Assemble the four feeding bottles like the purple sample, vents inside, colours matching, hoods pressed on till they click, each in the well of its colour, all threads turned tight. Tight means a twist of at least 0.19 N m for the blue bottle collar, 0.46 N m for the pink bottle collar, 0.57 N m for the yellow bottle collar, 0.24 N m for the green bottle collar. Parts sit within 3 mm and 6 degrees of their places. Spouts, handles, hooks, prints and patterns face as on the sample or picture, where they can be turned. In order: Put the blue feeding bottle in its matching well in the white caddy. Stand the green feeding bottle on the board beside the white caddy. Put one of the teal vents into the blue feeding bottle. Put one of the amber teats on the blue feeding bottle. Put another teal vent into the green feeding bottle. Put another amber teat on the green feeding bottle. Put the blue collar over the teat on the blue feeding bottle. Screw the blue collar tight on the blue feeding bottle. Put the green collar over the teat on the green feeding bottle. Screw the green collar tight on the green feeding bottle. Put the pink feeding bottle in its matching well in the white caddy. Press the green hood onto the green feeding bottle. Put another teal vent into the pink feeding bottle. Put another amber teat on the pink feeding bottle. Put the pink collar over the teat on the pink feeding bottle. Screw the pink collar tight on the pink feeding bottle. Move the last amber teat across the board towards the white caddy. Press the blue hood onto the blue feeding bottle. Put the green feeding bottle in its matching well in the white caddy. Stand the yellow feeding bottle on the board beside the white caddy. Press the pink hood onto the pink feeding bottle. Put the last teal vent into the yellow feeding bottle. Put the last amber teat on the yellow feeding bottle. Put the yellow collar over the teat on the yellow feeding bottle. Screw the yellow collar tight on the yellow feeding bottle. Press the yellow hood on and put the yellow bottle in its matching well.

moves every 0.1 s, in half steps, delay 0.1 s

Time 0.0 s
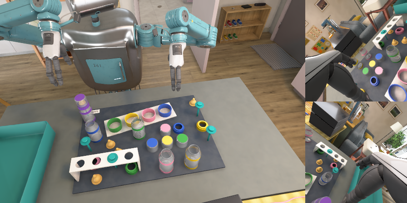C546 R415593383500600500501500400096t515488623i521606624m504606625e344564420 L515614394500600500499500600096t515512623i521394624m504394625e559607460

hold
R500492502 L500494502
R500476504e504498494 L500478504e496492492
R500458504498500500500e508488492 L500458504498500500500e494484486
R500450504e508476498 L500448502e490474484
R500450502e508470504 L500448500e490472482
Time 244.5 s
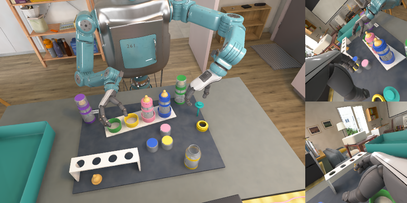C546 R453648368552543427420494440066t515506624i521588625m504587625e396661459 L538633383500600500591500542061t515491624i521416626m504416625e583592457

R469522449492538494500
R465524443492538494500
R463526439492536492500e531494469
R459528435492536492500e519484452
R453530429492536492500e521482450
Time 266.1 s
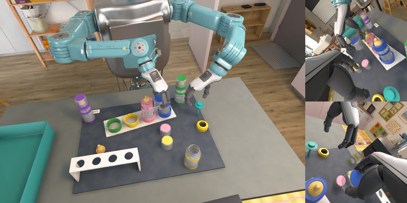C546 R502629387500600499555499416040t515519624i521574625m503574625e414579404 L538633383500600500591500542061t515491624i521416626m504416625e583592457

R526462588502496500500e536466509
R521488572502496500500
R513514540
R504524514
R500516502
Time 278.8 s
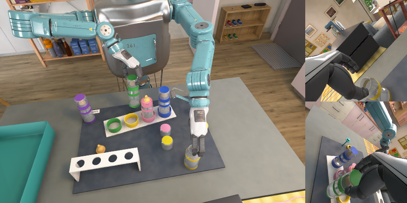C546 R468626408494599491582500443042t516518624i522575626m504576625e380562416 L529640333500598483499517598054t515488624i521419626m504419625e546591436

R469494461496540500500
R471496458498540498500
R471496456498540498500
R471496456496540500500
R471496456496540500500
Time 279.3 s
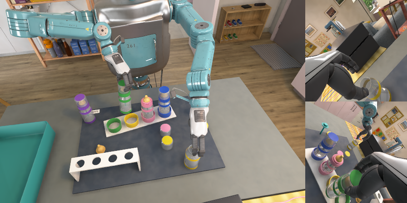C546 R460625397492599491556497417042t516518624i522575626m504576625e378562416 L529639333500598483499517598054t515488624i521419626m504419625e546591436

R473496458496540500500
R471498458498540500500e508492500
R473500460498540500500
R475502462496540500500
R477506466496538500500
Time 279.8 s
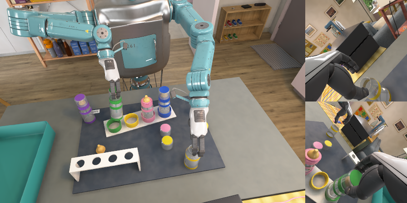C546 R453624386489599492523495403042t516518624i522575626m504576625e380561416 L529639333500598483499517598054t515488624i521419626m504419625e546591436

R479512470496538500500
R486516478498534500500
R494516488498524500500
R498510496498512500500
L500500500
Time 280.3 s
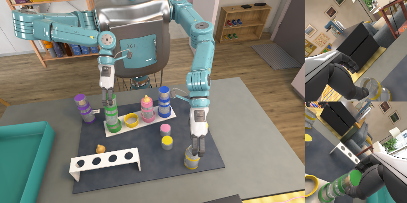C546 R449628382488599493498493400042t516518624i522575626m504576625e385563413 L529640333500598483499517598054t515488624i521419626m504419625e546591436

R500500500500502500500
R500500500
hold
hold
R500508502 L500510500
R500516504e502500498 L500522500
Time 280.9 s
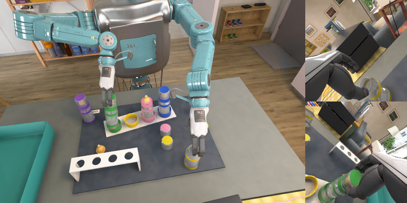C546 R449628382488599493497493400042t516518624i522575626m504576625e385563413 L529640333500598483499517598054t515488624i521419626m504419625e546592436

R500520504 L500536500
R500516502 L500540500
R504514504 L500536500
R506510504502500498500 L500522500
R496514498506500494500 L500512500
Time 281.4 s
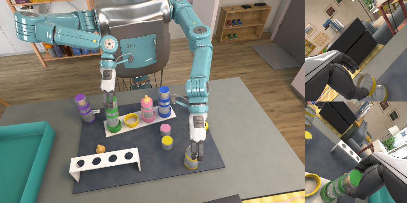C546 R450633383488599493497493400042t516518624i522575626m504576625e386564412 L529648333500599483499517599054t515488624i521419626m504419625e544596436

R484518488510500488500
R474522482512500484500
R474520482512500484500
R484512488506500490500
R494504494502500496500
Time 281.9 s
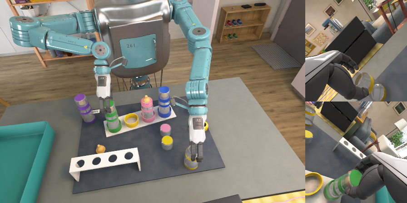C546 R446637380499600502497502400042t516518624i522575626m504575625e376570415 L529649333500598483499517598054t515488624i521419626m504419625e544597436

hold
hold
R500502500
Rt501520495i499486497m501492498 Lt500494500i500505500m500505500
Rt500501500i500499500m500499500
Rt500499500i500501500m500501500 Li500505500
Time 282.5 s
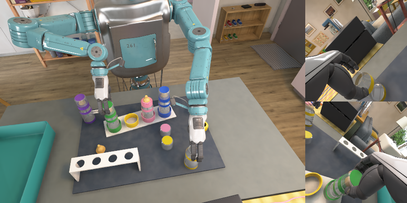C546 R445637380500600502497502400043t516517624i522575625m504575625e376570415 L529649333500598483499517598050t515486624i521421626m504421625e544597436

Rt500499500i500502500m500502500 Lt500496500i500506500m500504500
Ri500503500m500503500 Lt500501500i500506500m500504500
Rt500499500i500503500m500503500 Li500506500m500504500
Rt500492500i500508500m500508500 Li500501500m500504500
Rt500491500i500508500m500509500 Lm500504501
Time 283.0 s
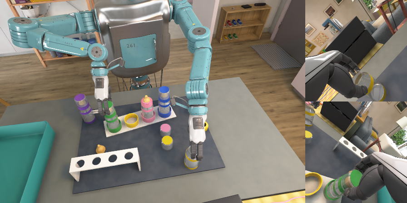C546 R445638380500600502497502400049t515515624i522579626m504579625e376570415 L529649333500599483499517598041t515484624i521429626m504427625e544596436

Rt500494500i499505500m500506500 Lm500504500
Rt500498500m500501500 Lm500505500
Lt500492499i500506499m500501499
Rt500501500 Lt501485498i500510498m500502499
R500492500 L500492500t501484498i500510498m500503499
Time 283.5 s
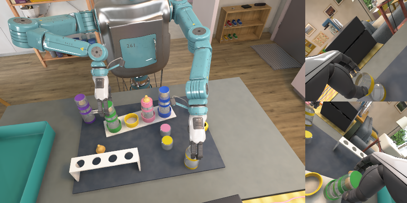C546 R445638380500600502497502400063t515507624i521585626m504585625e376570415 L529649333500598483499517598038t515483624i521430625m504430625e544596436

R500476500 L500478502500502500500i499509498m501506498
R508464500500496500500 L500468516500510500500t500487498i499509498m501507498
R520460498500490500500e508476504 L499464544500520500500i499510498
R530468497500482500500 L499468570500528500500t500486497e611466544
R536484495500474500500 L496476592500534500500t501483496i499510497m500507498e613468556
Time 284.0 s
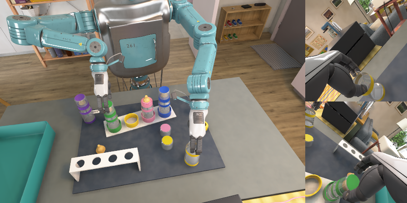C546 R448630379500600502502502400062t515508624i521585626m504585625e377566416 L529642339499598483509517598034t515481624i521432625m504431625e559591441

R538502495500466500500 L492484604500536502500t501481496i499511497e605480564
R542512495500462498500 L492488610502536502500t501480496i499512497e591486566
R546518495500460498500 L494490610502536500500e577490565
R548520495500462500500 L494490610502534500500m501507498e569492567
R548520493498462500500 L494492610502534502500e561496567
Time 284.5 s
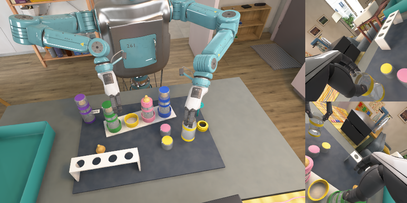C546 R459632378499600502533502406062t515508624i521585626m504585625e381568413 L528639366494598483539518591034t515480624i521433625m504431625e583587457

R548520493498462498500 L494492608502536502500e553496567
R548522495500462498500 L492490608502536500500
R548524495500462498500 L492490608502534500500
R548522495500462498500 L494492608502534500500
R548520495500462498500 L494492608502536502500
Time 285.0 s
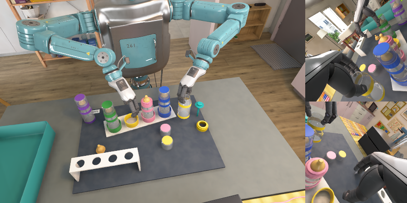C546 R472638376499600501563501423062t515508624i521585626m504585625e387572409 L526636394489598486564517575034t515480624i521433625m504431625e595587475

R548520493500462500500 L492496606502536502500
R548522493498460500500 L494504598502536500500e521504558
R548522495498460498500 L495512580502532500500
R548522495500462498500 L497518550502524502500
R548522493500462500500 L496520524502516502500t501482496i500511497m500507498
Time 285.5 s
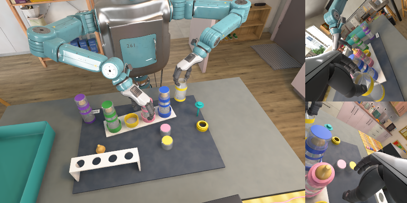C546 R484643375500600501586501449062t515508624i521585626m504585625e397578405 L525637419486598490583517553034t515480624i521433625m504431625e600589488

R548522493498462500500 Lt501487498i500508498m500506499
R546524495498460498500 L500504502
R544524495500460498500
R544524493500462500500 Lt501486497m500505498
R544526493498462500500
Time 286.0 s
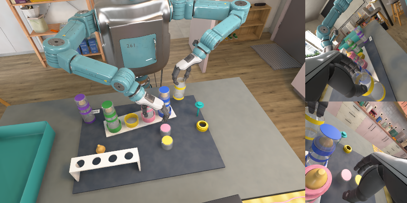C546 R497649373500600501598500482062t515508624i521585626m504585625e410589403 L525639421485598492585517549034t515481624i522433625m504431626e600590489

R540528495498462500500
R532530495498462500500
R524528498498466498500
R514524498498474498500
R506516500498484500500
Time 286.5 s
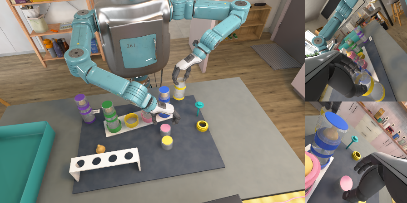C546 R505656372500600500599500514062t515508624i521585626m504585625e424599405 L525639421485598492585517549034t515481624i522433625m504431625e600590488

R502508500
hold
hold
R500512500 L502510502
R498524498 L504524506
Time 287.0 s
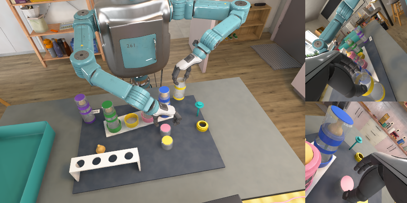C546 R506659372500600500598500519062t515508624i521585626m504585625e426600405 L525640421485598492585517549034t515481624i522433625m504431625e601590489

R500540500e506516504 L504538504
R500546500e510518504 L502542502498500498500
R500540500 L500536500
R500526500 L500522500
R500514500 L500510500
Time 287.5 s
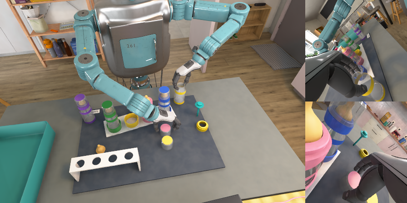C546 R506668371500600500598500519062t515508624i521585626m504585625e428605406 L526649421485599491585517549034t515481624i522433625m504431625e601593489

L500504500
hold
Lt500485497i499509498m501506498
Lt500483497i499510497m501507498
Rt500505500i500496500m500495500 Lt500492499i500505499m500503499
Lt501500500i501500500m499500500
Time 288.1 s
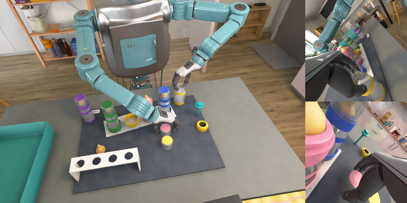C546 R506669372500600500598500519062t515508624i521585626m504585625e428605406 L526649421486599491585517549034t515480624i521433625m504431625e600593489

Rt500505500i500496500m500495500 Lt501501500i500499500m500499500
Rt500504500i500495500m500495500 Lt500502500i500498500m500498500
Rt500504500i500495500m500495500 Lt500502500i499498500m500498500
Rt500504500i500495500m500495500 Lt500503500i500497500m500497500
Rt500504500i500495500m500495500 Lt500508500i500489500m500490500
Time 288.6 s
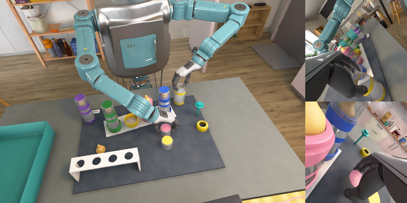C546 R506669372500600500598500519048t515515624i521578626m504577625e428605406 L526649421486599491585517549039t516483624i522430626m503428626e600593489

Rt500499500i500499500m500499500
Rt501514498i500491499m500496499 Lt500504500
Rt502529493i500483496m500492497 Lt500499500i499497500
Rt503540488i499475493m501487496 Lt500498500m501499500
Rt503537488
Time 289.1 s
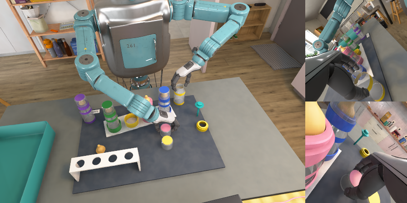C546 R506669371500600500598500519042t516518624i521575625m504575625e428605406 L526649421485599491585517549055t515489624i521419626m503419626e600593489

R500492500t503538487i499473492m501485496 L500492500
R500480500502502500500 L500480500
R500456500500506500500 L502460498
R500430500500510500500 L504438496502500498500
R500408500500514500500 L516438478504500496500e498470488
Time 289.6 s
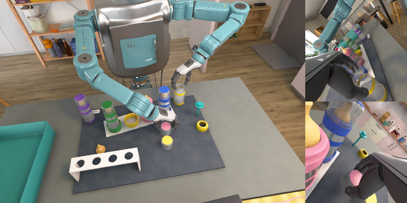C546 R506662371500600500599500516040t515519624i521575625m504574625e425600405 L526643421486599491585517549054t515488624i521419626m504419626e601591489

R498400500500518500500e474434488 L537460447506500492500
R498398500502518500500e478430492 L555486425508500490500
R498398502502518500500 L559504419508500488500
R486406514500518500500 L559518421506498488500
R471414533500520500500 L555526425506498488500
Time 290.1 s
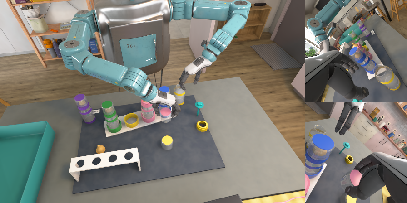C546 R505636372500600500600500500040t515519624i521575625m504574625e417583403 L538637405494600497586507550054t515488624i521419626m504418626e596588478

R453436551500522500500e422434507 L543530441504498490500
R441460565502522500500 L525530464502500492500
R435482573502520500500 L512522484502500494500
R435496573502518500500
R447510559502516500500
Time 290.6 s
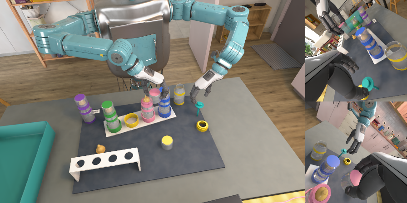C546 R492624387500600499598500481040t515519624i521575625m504574625e396570407 L545643395500600500586500551054t515488624i521419626m504418626e593590470

R469520537502512500500e470486513
R488520516 L502502500
R496510506502502502500
hold
hold
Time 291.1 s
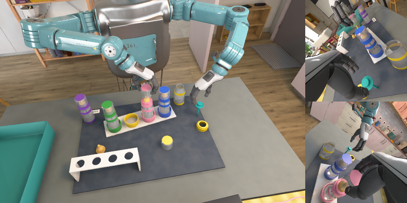C546 R486628394500600500597500474040t515519624i521575625m504574625e391568409 L546644395501600500586499551054t515488624i521419626m504418626e593590470

hold
R500512498 Lt500497500i500503500m500503500
R500524498 Lt500495500i500505500m500505500
R498536498498500500500 Lm500505500
R498540498 Lt500496500i500505500m500506500
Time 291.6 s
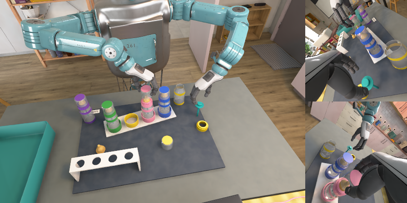C546 R486631394500600500597500474040t515519624i521575625m504574625e392570408 L545644395501600500586499551048t516485624i521422626m504422626e593590471

R498540498 Lt500496500i500504500
R500534498 Lt499500500i500501500m500501500
R500528500 Lt500491499i500507499m500503499
R500526502t504539487 Lt500499500i500501500m500501500
R498532500 Lt500492499i500506499m500504499
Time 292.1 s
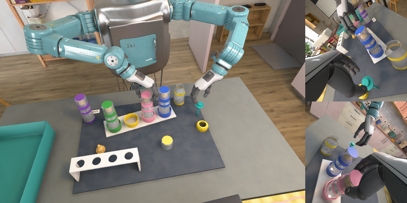C546 R486638393501600499597499474042t515517624i521574625m504574625e392574407 L545643395501600500586499551036t515479624i521429625m504427625e593590471

R498536500 Lt500502500i500498500m499500500
R496536500 Lm500499500
R496532500
R496520500
R496506500e498492502
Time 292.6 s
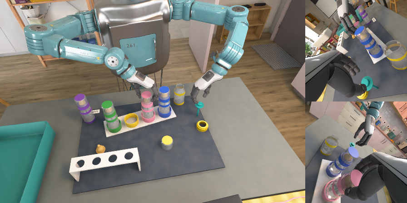C546 R486638393501600499597499474042t515516624i521574625m504573624e392574407 L545644395501600500586499551037t515479624i521428625m504427625e593590470

R496494500
R498484500
R498484500
hold
R500496500
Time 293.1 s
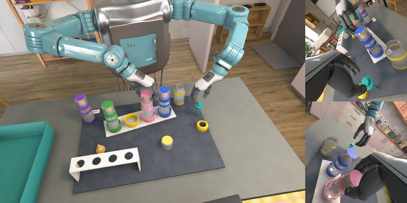C546 R485636393500600500597500474042t515517624i521574625m504573625e392572408 L546644395501600500586499551037t515479624i521428625m504427625e593590471

hold
hold
hold
R500504500 L500512500
R500508500 L500524500500500502500
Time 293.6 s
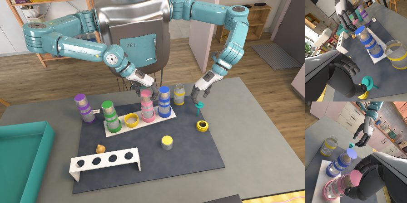C546 R485636393500600499597499474042t515517624i521574625m504573625e392572408 L546644395501600500586499551037t515479624i521428625m504427625e593590471

R498512500 L498532498
R498510500 L498530498
L500528500
R500502502 L500520500
L500512500
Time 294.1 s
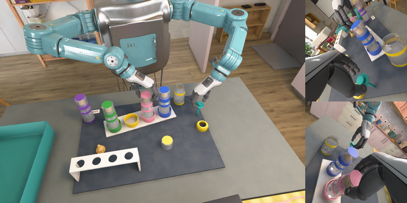C546 R485638393500600500597499474042t515517624i521574625m504573625e392573407 L545652395500600500586500551037t515479624i521428625m504427625e592594470

hold
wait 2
Rt501521496i500487497m500493498 Lt500496500i500504500m500505500
Rt500499500i500499500m500499500
Ri500501500m500501500 Li500504500m500505500
Rt500499500i500502500m500502500 Lt500497500i500504500m500505500
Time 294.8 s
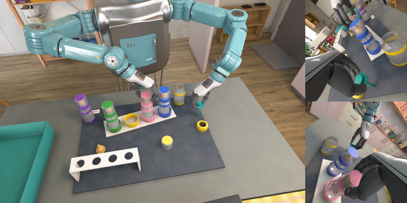C546 R485638394500600500597500474045t515514624i521574625m504574625e392573407 L545652395500600500586500551030t515476624i521431625m504431625e592594470

Rt500499500i500502500m500503500 Lt500497500i500504500m500505500
Ri500503500m500503500 Li500504500m500505500
Rt500494499i500508500m500508500 Lt500497500i500504500m500502500
Rt500495500i500508500 Lt500502500i500504500m500500499
Rt500497500i500505500 Li500504500
